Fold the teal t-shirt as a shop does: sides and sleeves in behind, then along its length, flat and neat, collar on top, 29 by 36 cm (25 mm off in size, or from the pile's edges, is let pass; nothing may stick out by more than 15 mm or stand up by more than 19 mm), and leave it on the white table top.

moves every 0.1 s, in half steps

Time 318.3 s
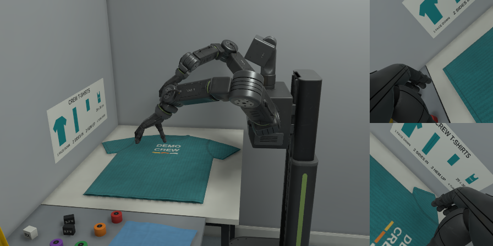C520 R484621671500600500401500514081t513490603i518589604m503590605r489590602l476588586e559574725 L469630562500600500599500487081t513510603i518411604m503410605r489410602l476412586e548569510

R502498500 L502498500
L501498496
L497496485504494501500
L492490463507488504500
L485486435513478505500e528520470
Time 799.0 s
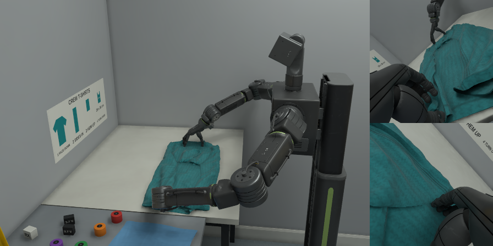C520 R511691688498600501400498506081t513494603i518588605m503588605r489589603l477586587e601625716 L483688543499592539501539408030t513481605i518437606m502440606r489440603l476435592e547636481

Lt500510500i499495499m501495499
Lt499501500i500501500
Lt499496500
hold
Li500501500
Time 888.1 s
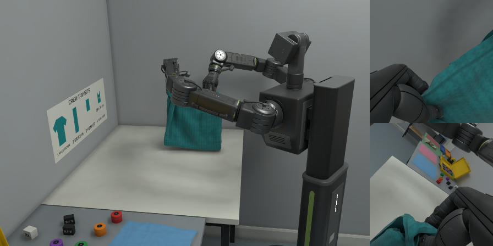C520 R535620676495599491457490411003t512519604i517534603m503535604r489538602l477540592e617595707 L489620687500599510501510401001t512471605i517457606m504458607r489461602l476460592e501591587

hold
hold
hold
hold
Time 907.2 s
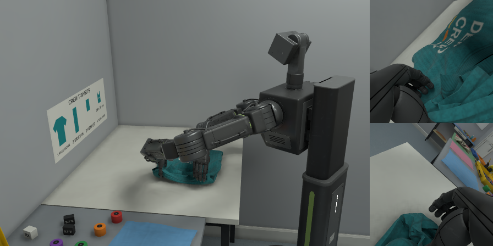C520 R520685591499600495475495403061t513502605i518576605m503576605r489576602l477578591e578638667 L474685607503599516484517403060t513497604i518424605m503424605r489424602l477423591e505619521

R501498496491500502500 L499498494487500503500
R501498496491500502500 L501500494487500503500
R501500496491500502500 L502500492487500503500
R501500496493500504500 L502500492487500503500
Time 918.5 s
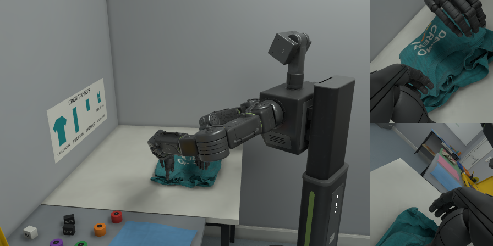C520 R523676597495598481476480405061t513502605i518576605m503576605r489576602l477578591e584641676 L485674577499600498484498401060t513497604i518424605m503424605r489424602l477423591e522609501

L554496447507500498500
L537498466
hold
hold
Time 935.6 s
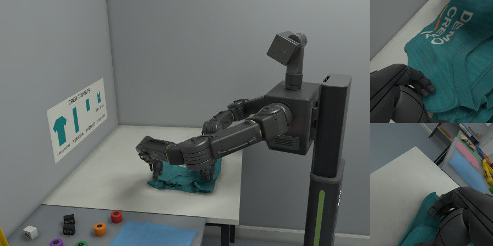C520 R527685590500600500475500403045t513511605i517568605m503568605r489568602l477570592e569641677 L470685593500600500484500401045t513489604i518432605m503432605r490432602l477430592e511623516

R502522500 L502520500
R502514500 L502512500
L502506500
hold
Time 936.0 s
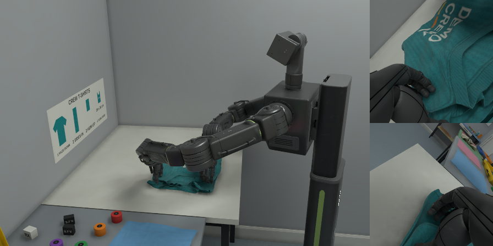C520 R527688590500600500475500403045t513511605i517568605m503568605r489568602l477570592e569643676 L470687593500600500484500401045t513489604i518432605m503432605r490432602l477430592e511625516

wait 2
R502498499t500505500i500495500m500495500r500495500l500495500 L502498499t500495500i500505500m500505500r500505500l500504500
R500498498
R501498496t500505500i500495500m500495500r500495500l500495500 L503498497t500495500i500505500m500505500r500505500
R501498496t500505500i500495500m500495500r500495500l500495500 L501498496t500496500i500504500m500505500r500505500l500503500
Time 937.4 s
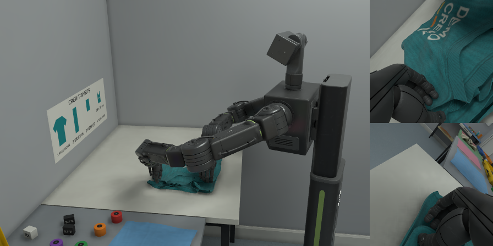C520 R527688588500600500475500403015t513525605i517553605m503552605r489552602l477553592e568643674 L470687591500600500484500401017t513476604i518446605m504448605r490448602l477442592e511625515

R501500496t500506500i500495500m500495500r500495500l500495500 L501500496t499496500i500504500m500505500r500505500l500506500
R501500496t500506500i500495500m500495500r500495500l500495500 L503500497t500496500i500504500m500505500r500505500l500506500
R501500496t500506500i500495500m500495500r500494500l500495500 L501498494t500495500i500504500m500505500r500505500l500506500
R501498496t500506500i500495500m500495500r500494500l500495500 Lt500495500i500504500m500505500r500505500l500506500
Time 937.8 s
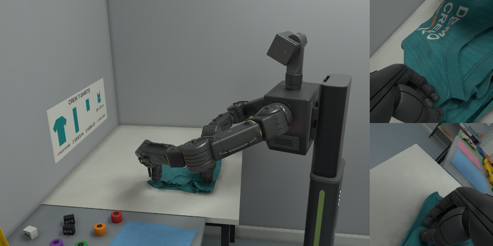C520 R526688587500600500475500403004t513531605i517548605m503546605r489546602l476547592e568643674 L470688590500600500484500401007t513472605i518451605m504454605r490454602l477449592e511625515

R501498494t500507500i500495500m500495500r500494500l500495500 L501498494t500495500i500504500m500505500r500506500l500506500
R501498494t500507500i500495500m500494500r500494500l501495500 Lt500495500i500505500m500505500r500506500l500506500
Rt500508499i500495499m500494499l501495500 Lt500495500i500505500m500505500l500506500
Ri500494498 L502498499t500495500i500505500l501505499
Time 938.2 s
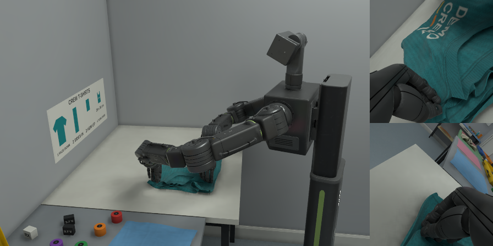C520 R526688586500600500475500403000t513535606i518544606m503541606r489540603l477542592e568643673 L470688589500600500484500401000t513467605i518455605m504459606r489460603l476456592e512625514

Rt500510498i500496499 Lt500494500i500505499
Rt501514495i499494498m501498498 Lt500493499i500506498m500502499
Rt502518494i499492497m501496498 Lt500493497i499504498m500503498l500501500
Lt501487496i499507498m500505498
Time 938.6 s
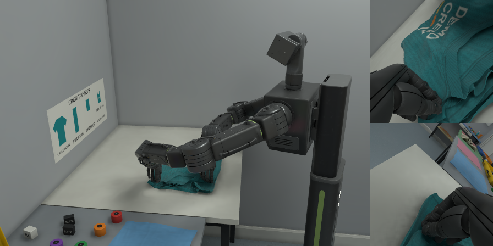C520 R526688586500600500475500403000t512538605i518544606m503540606r489538603l477539592e568643673 L470688589500600500484500401000t512465606i518458605m503460606r489461602l477460591e512625514

Lt502483494i499509497m501505497
Lt502484495i499509497
hold
hold
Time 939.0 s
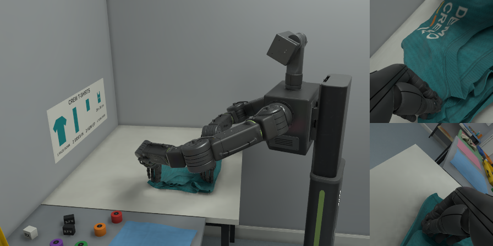C520 R526688586500600500475500403000t513540605i518545606m504539606r489538603l477539592e568643673 L470688589500600500484500401000t512463605i519458606m504461606r489461602l477460592e512625514

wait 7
R502498500
R501490502t501510496i499493497m500499498r500503500l499503501 L504490501t501489496i499506498m500502499r500497500l499497501
R501484502502500500500t500495500i500504500m499510500r498515502l497513502 L503484503502500500500t500503500i500494501m499494500r499488501l497489502
R503482505t500483501i501515500m500522502r499521500l498523501 L503482503t500517500i500482501m499480500r499480502l498479501
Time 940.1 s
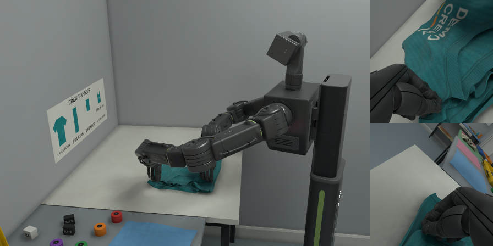C520 R526686586500600500475500403000t513538605i519547606m503544605r488546604l475546593e567642673 L470686589500600500484500401000t512464605i518456606m504458606r489455603l475454593e512624514

R503486505502500499500t500477500i500514499m499520501r500521499l500522500 L503484505t501519500i501481500m500478500r500481501l501478499
R503490505502500499500t500479500i499515499m501511499l502513499 L503488505502500500500t500519499i499485499r501489499
R501492504m500507498r501508499l502505499 Li499491498m500491499r501494498l502493499
R501494504l501503499 L503494505502500499500i499496499r500495499l501497500
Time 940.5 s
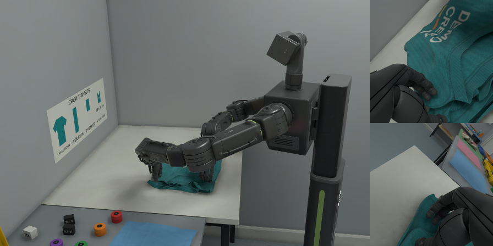C520 R526685587500600502475502403034t513516605i518563605m503561605r489563602l476564593e567641673 L470685590500600501484501401033t513483605i518438605m504438605r490440602l477436592e512624514

R501494504502500500500 L503494503
Rm500501500 L503494503m500499500r500497500
R503496505504500499500 L503496503502500500500
L503496505
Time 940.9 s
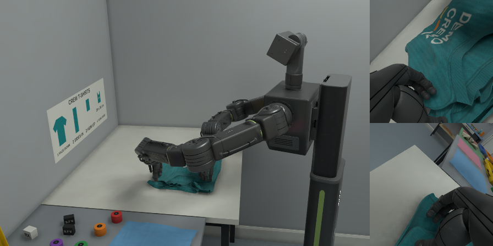C520 R526684587501600503475503403037t513515605i518564605m503564605r489564602l476566592e567640673 L470684590501600502484502401036t513485604i518437605m503436605r489436602l477434592e512624514

L503496505502500500500
R503496505 L503494505502500500500
R503496505502500500500
R501502504 L503502503502500500500
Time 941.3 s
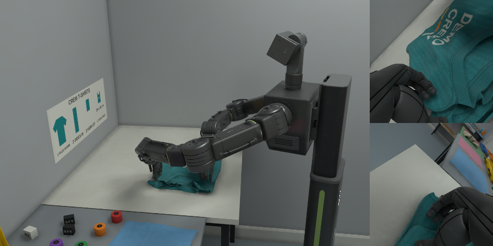C520 R526684588501600504475504403037t513515605i518564605m503564605r489564602l476566592e566640673 L470684591501600503484503401036t513485604i518437605m503436605r489436602l477434592e512624514

R501512502 L502512500
R502520500 L502518500
R502522500 L502522500
R502518500 L504520501
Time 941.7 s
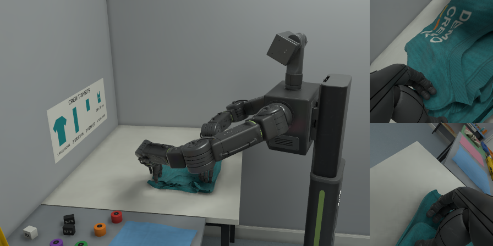C520 R526687588501600505475505403037t513515605i518564605m503564605r489564602l476566592e567641673 L470687591501600504484504401036t513485604i518437605m503436605r489436602l477434592e512625514

R504514501500500500500 L504516501
R504510501 L502510500
R502508500 L502506500
hold
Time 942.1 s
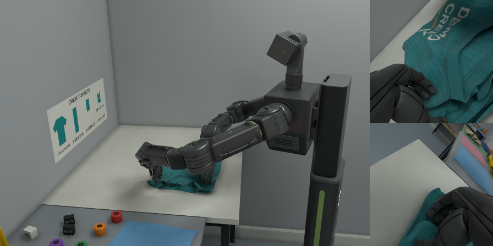C520 R526689588501600505475505403037t513515605i518564605m503564605r489564602l476566592e567642673 L470689591501600504484504401036t513485604i518436605m503436605r489436602l477434592e512626515

R502502500
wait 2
R503500503t500506500i500494500m500495500r500495500l500496500 L503500503t500495500i500505500m500505500r500505500l500504500
R503500505502500500500i500490500m500490500r500490500l500490500 L503500503502500499500i500510500m500510500l500510500
R505500505502500499500t500506500i500495500m500495500r500493500 L503500505t500495500i500505500m500505500r500505500
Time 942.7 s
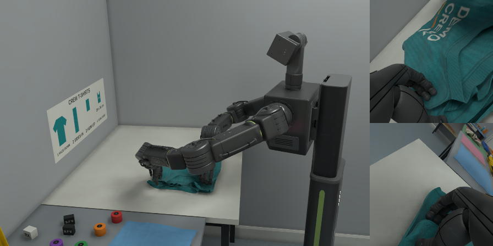C520 R526689589501600505475505403029t513518605i518559605m503559605r489560602l476562592e567642673 L470689591501600504484504401029t513482604i518440605m503440605r489439602l477438592e512626515

R504498507t500506500i500495500m500495500r500495500l501496500 L503500505504500499500t500496500i500505500m500505500r500505500l500504500
R504498507502500499500t500503500i500499500m500499500r500497500l501497500 L505500505t500496500i500503500m500503500r500505500l500502500
Rt500505499i500497500m500498500r500494500l500495500 L504498507504500501500t500496500
R504500507504500501500t501510497i500494498m500497499r500493500l500494500 L504498507504500501500t500499500i500501500m500501500r500505500l500503500
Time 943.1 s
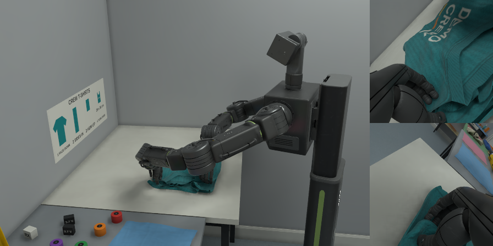C520 R526689590502600506475506403020t513523605i518555605m503555605r489554602l477555592e567642673 L470689592501600506484506402019t513477604i518446605m503446605r490445602l477444592e512627515

Rt501513496i500492498m500495499l500495500 Lt500494499i500504499m500502500r500506500l500506500
R503500505t501510497 L503500505t501490497i500506498m500503499r500506500
Lt501488497i500507498m500503499
Rr500498500l500498500 Lm500503499r500503500l500502500
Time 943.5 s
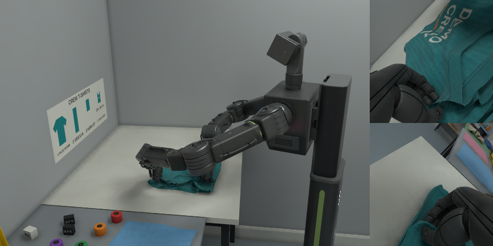C520 R526689590501600508475508403004t514533602i518548604m503551604r489549602l477550592e567641674 L470689593501600508484508402007t513469603i518450604m503448604r489451602l477450592e512627515

Rt500499500 Lt500497499
Rt499497501i500501500r500498500 Lt500500501i500501500m500501500r500502500l500502500
Rt499496502i500501501 Lt500502501
Rt499496502i500502501m500501501 Lt500503501i500500501
Rt500496501l500499500 Lm500500501r500501500l500502500
Rt500498501m500500501r500498500 Lt499502501r500501500
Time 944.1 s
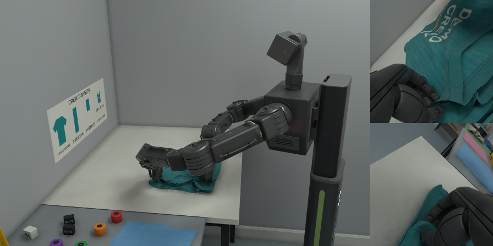C520 R526689590501600508475508403010t513528604i518550605m503551605r489547602l477548592e567641674 L470689593501600508484508402007t513470603i518451605m503450605r490454602l476453592e512627515

Rl500498500 Lt499502501
Lr500501500
Li500501500m500501500r500502500l501501500
Rm500499500
Ri500499501
hold
Ri500499500r501499500l500499500 Ll500501500
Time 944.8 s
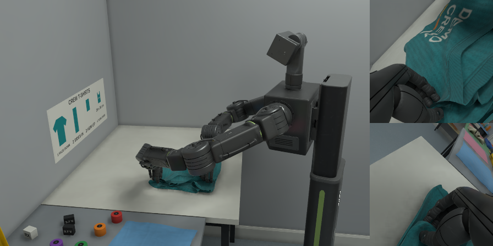C520 R526689590501600508475508403009t513528604i518550606m503550605r489545602l477547592e567641674 L470689593501600508484508402008t513472604i518452605m503451605r490456602l477454592e512627515

Ri500499500m500499500r501498500
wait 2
Ri500499500l500499500
Rt500501500m500499500
Rt500502500i500498500 Lt500498500i500501500m500501500
Rt500507498i500496498m500498499r500499500 Lt501493498i500503499m500502499
Rt501512496i500493497m500496498l500499500 Lt501488496i499506498m500503499r500501500
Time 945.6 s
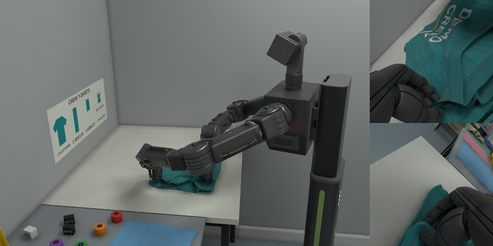C520 R526689590501600508475508403005t513530604i518547605m503548605r490544602l477545592e567641674 L470689593501600508484508402006t513471604i518452605m503452605r490456602l477455592e512627515

Rt501514495i499492497m500495498r500498500 Lt501486495i499508498m500504499
Lt501489496i499507498
Ll500501500
Ri500494498 Lt502489496i500508497m500504498r500501500
Rt501512496
Rl500499500
Ll500501500
Rt501512495i500493497m501497499r500498499 Lr500501500
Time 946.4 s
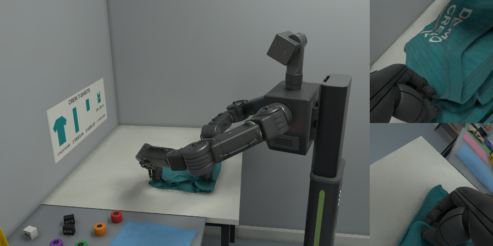C520 R526689590501600508475508403000t513533604i518545605m503546604r490543603l476543592e567641674 L470689593501600508484508402001t513466603i518453605m503453605r490458602l477456592e512627515

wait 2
Ri499493498
R504498501 L502496500
R504494499 L502492499
R502488499498500500500r500499500 L502488499
R503482497t501513495 L502482499e496486501
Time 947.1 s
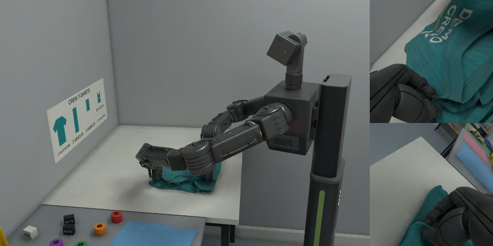C520 R526689590501600508475508403000t513533603i518545605m504546605r490541602l476543592e567641674 L470689593501600508484508402001t513466603i518453605m503453604r489459602l477457592e512627515

R504476493496500501500 L500476498498500500500e496484501
R504470491496500501500l500499500 L499468498
R504466491496500501500 L499464496496500499500
R504466491496500501500 L501466496
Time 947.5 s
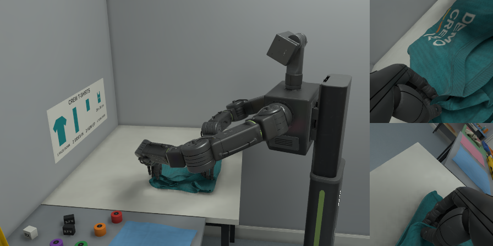C520 R527685589501600505475506403000t513533603i518544605m504546605r490541602l476542592e567640674 L470685593501600507484507402001t513466603i518453605m503453604r489459602l477457592e511624514

R504470491496500501500 L501470496498500501500
R504476493 L500476498498500501500
R503482495498500501500 L500480498
hold
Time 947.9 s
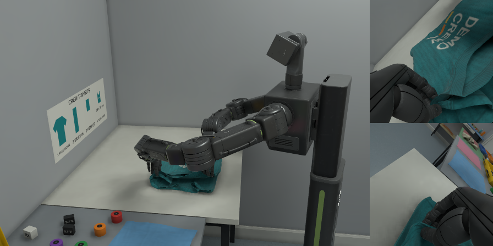C520 R527680588501600504475504403000t513533603i518544605m504546605r490541602l476542592e566639674 L469681592501600505484505401001t513466603i518453605m503453604r489459602l477457592e511623514

hold
Rm500496499
hold
hold
Ri499493497r500499500
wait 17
R503496497 L500498498
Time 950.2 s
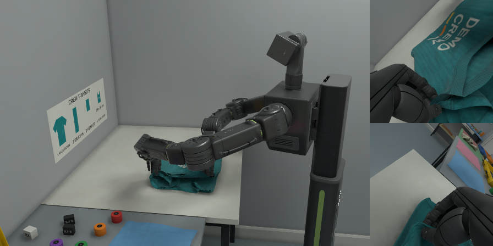C520 R527680587501600503475503403000t513533604i517544605m504545605r489540602l476542592e566639674 L469680592501600505484505401000t513466603i518453605m503453604r489459602l477457592e511623514

R502496492498500500500 L499498496
R501494486498500501500 L498500491
R500494482 L497502487498500501500
R499492477496500501500e491496486 L497504485
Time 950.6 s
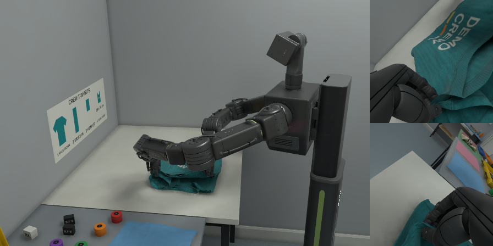C520 R527679586501600502475503403000t513533604i517544605m504545605r489540602l476542592e566639673 L469680591501600505484505401000t513466603i518453605m503453604r489459602l477457592e512623513

R498494473496500501500 L496506483496500501500
R498496473 L496510483
R498498473498500501500 L496514483496500501500
R500500475 L497518485
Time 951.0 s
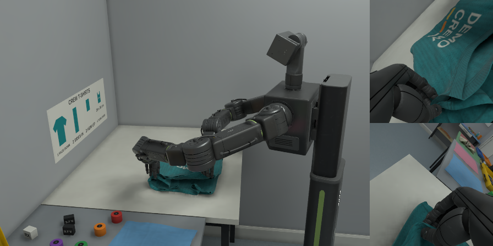C520 R526679581500600501475501403000t513533604i517544605m504545605r489540602l476542592e564638670 L468682588501600503484503401001t513466603i518453605m503453604r489459602l477457592e512623513

R500500475 L497522485496500501500
R499502479 L499524487
R500504482 L500524492496500501500
R501504486 L501520494
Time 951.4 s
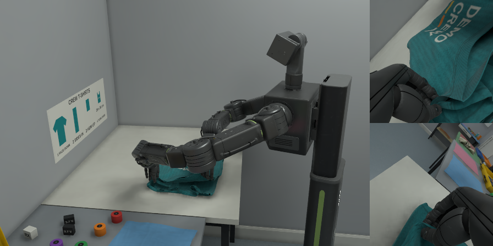C520 R526679577500600500475500403000t513533604i517544605m504545605r489540602l476542592e563639667 L467686586500600501484501401001t513466603i518453605m503453604r489459602l477457592e512624513

R502502490 L501516496
hold
R502500499
hold
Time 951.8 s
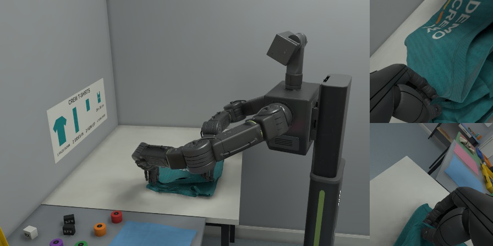C520 R526680576500600500475500403000t513533603i517544605m504545605r489540602l476542592e563639666 L467688585500600500484500401001t513466603i518453605m503453604r489459602l477457592e512625513

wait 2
L502498499
L503498497t501494498i499504499m501500500r500496500l499497500
L502498492t500506500i500493500m500491501r499488501l498490501
L502498492t500518501i500485500m500488500r499478501l498480500
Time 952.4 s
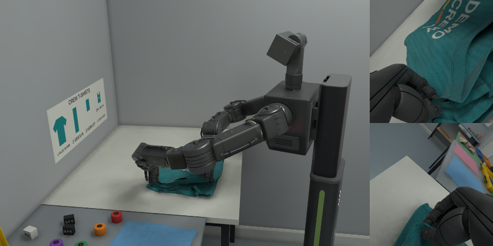C520 R526680576500600500475500403000t513533604i517544605m504545605r489540602l476542592e563639665 L467688584500600500484500401003t513467603i518452605m504451605r489455603l476454592e512625513

L500498492t500520501i500482500m500484500r500478500l501478499
L500498492t500516501i500486500m500488500r501486499
L502498492i500493500
L502498492i500498500
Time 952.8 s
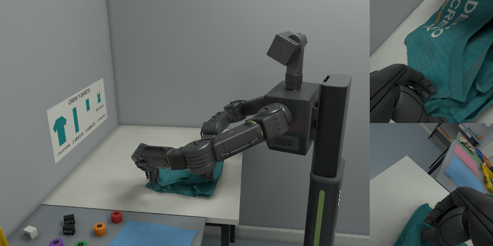C520 R526680576500600500475500403000t513533604i517544605m504545605r489540602l476542592e563639666 L467688583500600500484500401037t513485604i518435605m503436605r489435603l477433592e513625512

L502498492
L502498492
L500498492
hold
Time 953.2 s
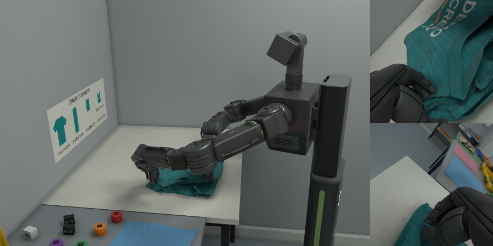C520 R526680576500600500475500403000t513533604i517544605m504545605r489540602l476542592e563639666 L467688582500600500484500401040t513487604i518434605m503435605r490434602l477432591e513625511

L499498494
L502498492
L502498492
L502498492
